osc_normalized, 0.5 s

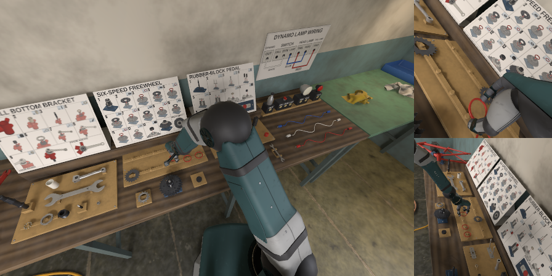R 472 404 78, 1 1 -100, 73 68 2, 26, tips 15 18 124, 15 73 125, 6 44 63. Base. Camera 17 181 796, 64 7 -77, 10 -99 0

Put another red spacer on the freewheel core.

[-0.594, -0.057, 0.173, 0.010, 0.006, 0.185, 0.79, 0.000, 0.000, 0.000, 0.000, 0.000, 0.000, 0.000, 0.000, 0.000, 0.000, 0.000, 0.000]
